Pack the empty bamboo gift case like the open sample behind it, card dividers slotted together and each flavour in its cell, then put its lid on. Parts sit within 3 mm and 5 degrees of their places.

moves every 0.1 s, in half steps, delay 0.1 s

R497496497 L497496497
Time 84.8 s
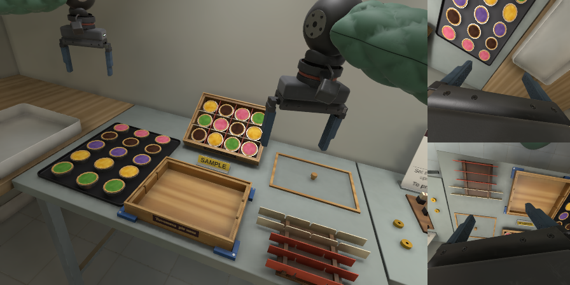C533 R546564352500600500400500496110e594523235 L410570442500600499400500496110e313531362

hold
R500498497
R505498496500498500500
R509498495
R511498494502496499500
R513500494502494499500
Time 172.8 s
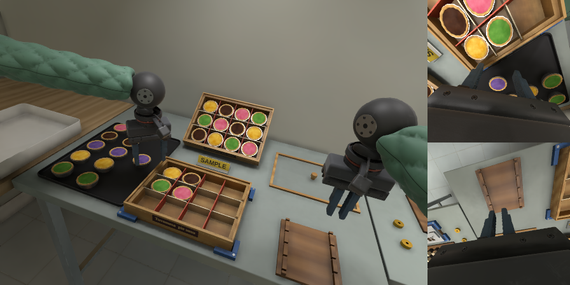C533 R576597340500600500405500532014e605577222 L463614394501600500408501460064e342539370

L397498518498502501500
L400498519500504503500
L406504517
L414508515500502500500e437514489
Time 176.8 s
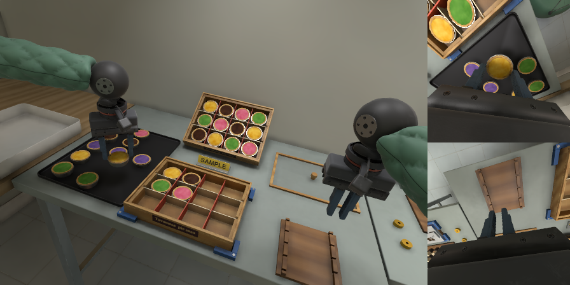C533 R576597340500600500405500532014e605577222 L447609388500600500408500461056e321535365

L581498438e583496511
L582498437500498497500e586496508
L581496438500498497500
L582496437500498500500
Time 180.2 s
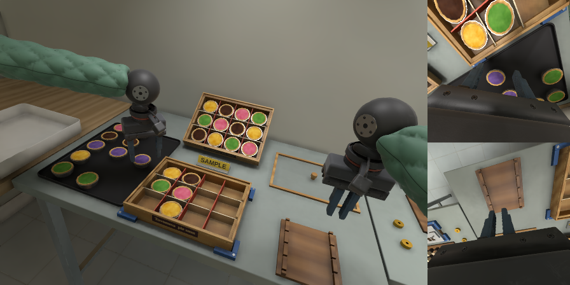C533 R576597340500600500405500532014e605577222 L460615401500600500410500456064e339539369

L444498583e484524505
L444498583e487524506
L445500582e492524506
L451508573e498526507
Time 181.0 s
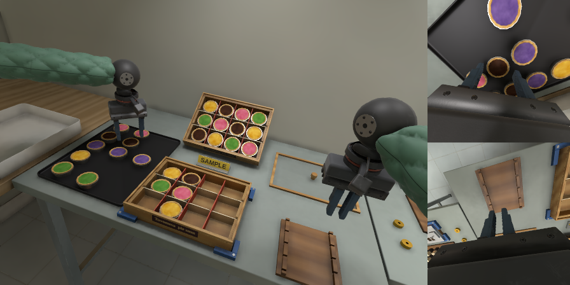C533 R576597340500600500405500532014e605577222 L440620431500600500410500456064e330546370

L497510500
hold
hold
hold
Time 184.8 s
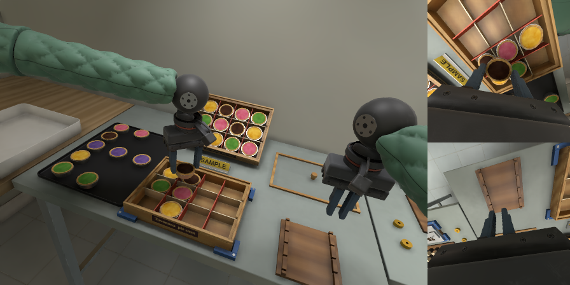C533 R576597340500600500405500532014e605577222 L494609381500600500410500456056e367536368

L569514429
L543534455
L518550478
L502548493
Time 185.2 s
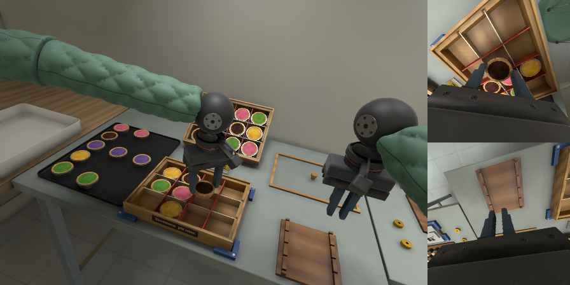C533 R576597340500600500405500532014e605577223 L506615369499600500410499457056e381537365

L499532498
L499514498
hold
hold
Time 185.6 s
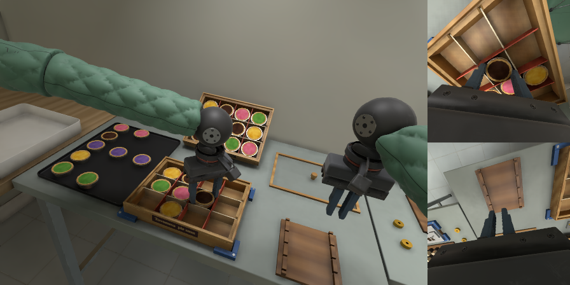C533 R576597340500600500405500532014e605577223 L506622369499600500410499457056e382541367

hold
L497498500502500499504
hold
L497496497
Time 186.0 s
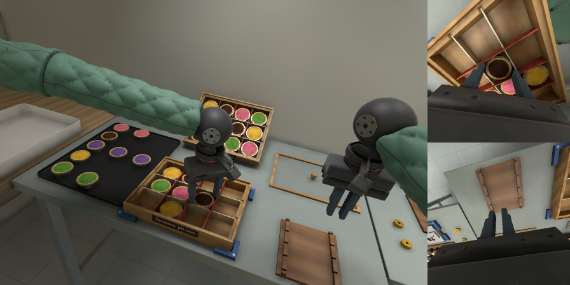C533 R576597340500600500405500532014e605577223 L506622369500600500410500457060e382541367

hold
hold
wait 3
L492474506e505494496
L484452518e495484497
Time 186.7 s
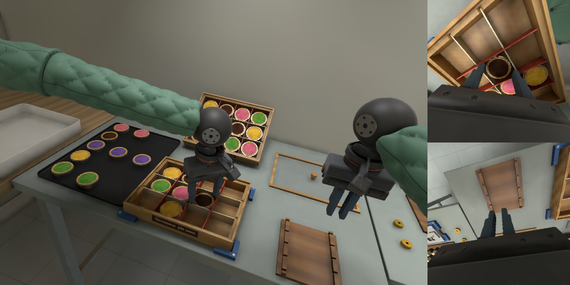C533 R576597340500600500405500532014e605577223 L506622369500600501410500457060e382541367

L463456543e475494504
L443476566500500500504e460508511
L434490581e454516513
L434496584e457520514
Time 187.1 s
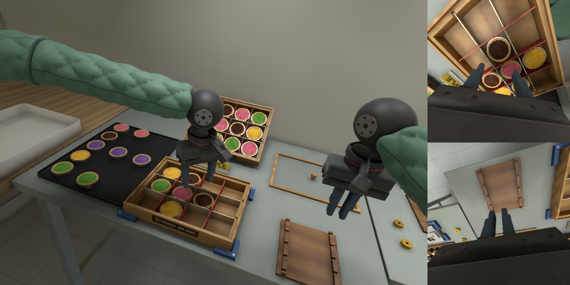C533 R576597340500600500405500532014e605577223 L499614377500600501410500457064e374538367

L434498581e459520513
L434498581e462518510
L436496580e466518509
L433498582e466522509
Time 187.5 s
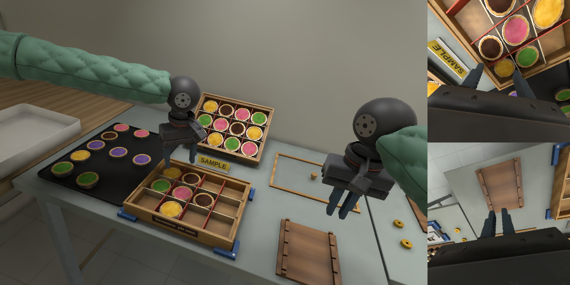C533 R576597340500600500405500532014e605577222 L485614396500600500410500457064e362540370

L431498583500498500500e468522508
L434500581e475522507
L434498584e477522506
L436498580e482522507
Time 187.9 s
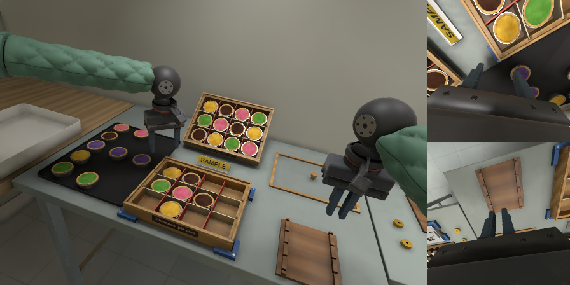C533 R576597340500600500405500532014e605577222 L471615414500600500410500456064e352542371

L434496578e485524507
L434496578e489522506
L436502577e492528506
L439508574e498528507
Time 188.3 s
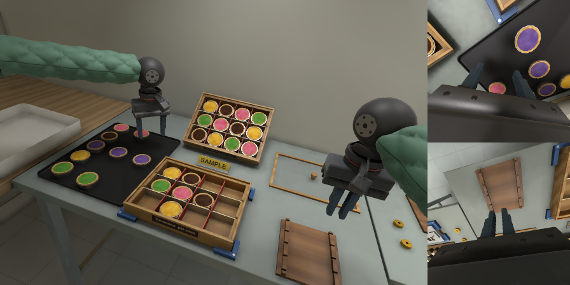C533 R576597340500600500405500532014e605577222 L458615431500600500410500456064e346545372

L452518559
L464526542
L482528519
L492522506
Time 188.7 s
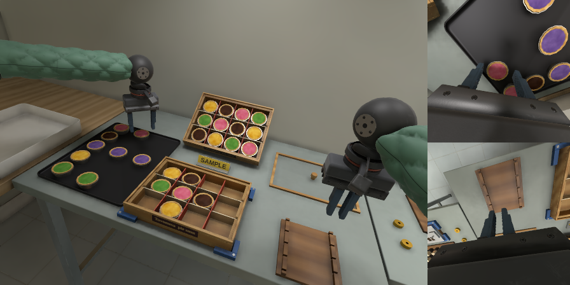C533 R576597340500600500405500532014e605577222 L447619445500600500410500456064e343550373

L497510500
hold
hold
hold
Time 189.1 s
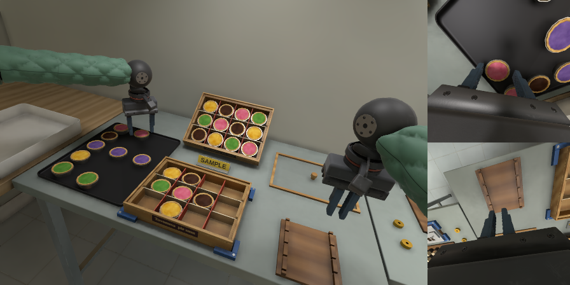C533 R576597340500600500405500532014e605577222 L446622446500600500410500456064e343552373

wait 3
L499502498
L500508500
L500512500
L499508498
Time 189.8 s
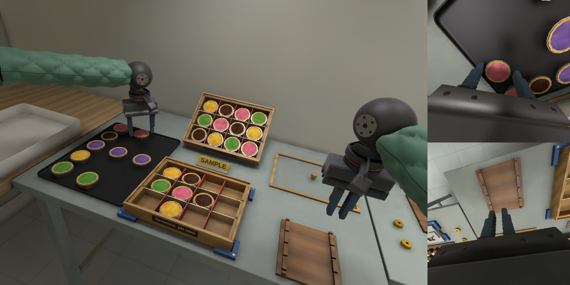C533 R576597340500600500405500532014e605577222 L447624446500600500410500456064e343553373

L497504497
hold
hold
L499496498500500500497
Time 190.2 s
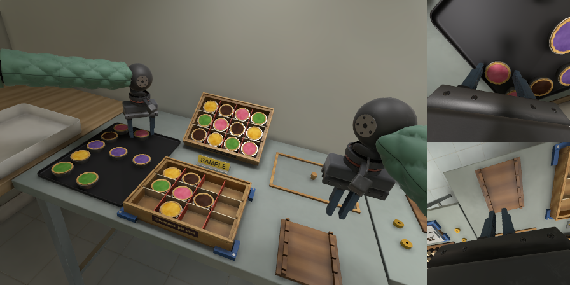C533 R576597340500600500405500532014e605577222 L446625446500600500410500456064e343554373

L499496498500500500496
hold
L497496497500500500497
hold
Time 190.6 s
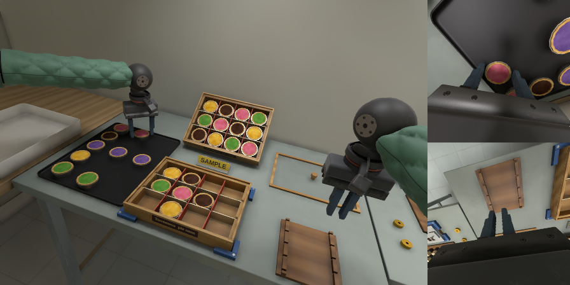C533 R576597340500600500405500532014e605577222 L447625446500600500410500456057e343554373

L499496498500500500497
hold
hold
hold
hold
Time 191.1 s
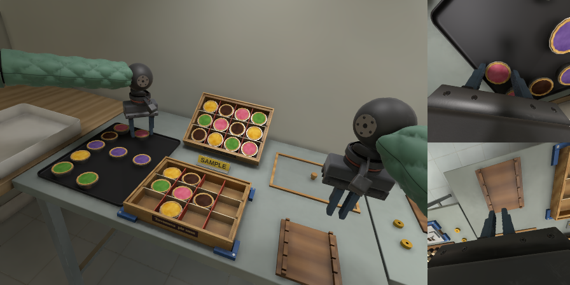C533 R576597340500600500405500532014e605577222 L447625446500600500410500456056e343554373

L497472497500500500496e517492499
L501444494500500500509e517480496
L517422479e523468494
L536424461e529468492
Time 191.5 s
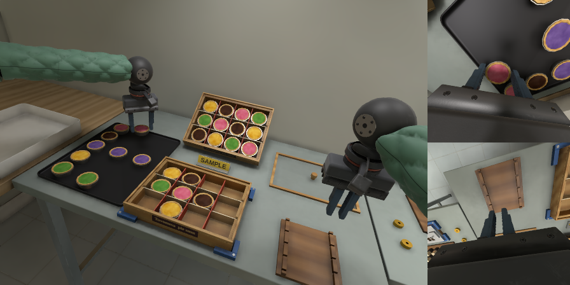C533 R576597340500600500405500532014e605577222 L447618446500600500410500456056e343551373

L559446440e542476495
L574478426e549490497
L581496419e554496497
L579496419e557498498
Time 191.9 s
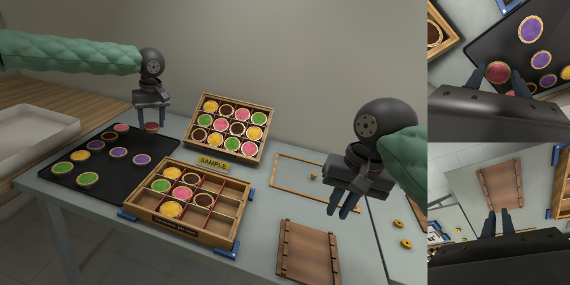C533 R576597340500600500405500532014e605577222 L461609433500600500410500456056e349544371

L579496419e560502498
L579496419e562502497
L580498418e567502495
L577498420e569502493
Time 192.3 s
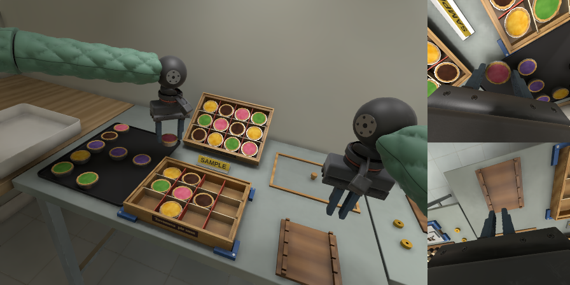C533 R576597340500600500405500532014e605577222 L478609416499600500410500456056e359541370

L577498420e569502491
L577494423e574502490
L579496419e577504487
L580498418e580506485
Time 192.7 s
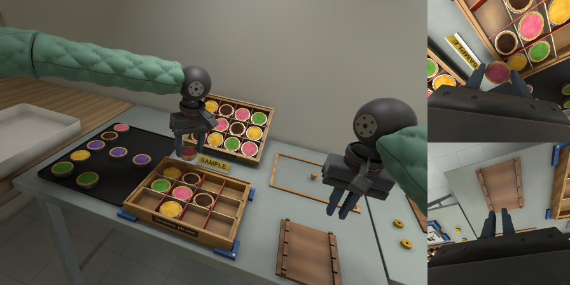C533 R576597340500600500405500532014e605577222 L495609399499600500410500456056e371539368

L576506422e577512484
L567514431e573518485
L544534452e553528493
L518550478e534538501
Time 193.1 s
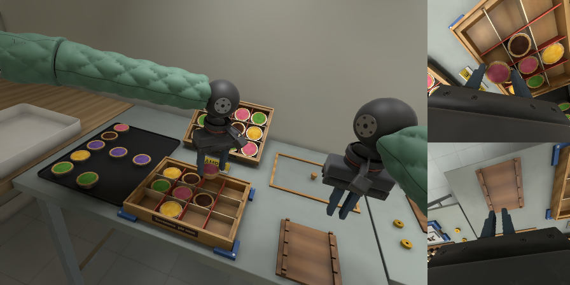C533 R576597340500600500405500532014e605577223 L511612383499600500410499456056e385539365

L502546493500502497500e519536505
L499532498e515528503
L499514498
hold
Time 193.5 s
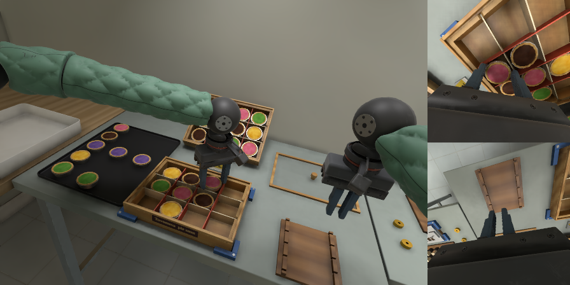C533 R576597340500600500405500532014e605577223 L512622382500600500410500457056e388544366

hold
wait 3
L497496500
hold
hold
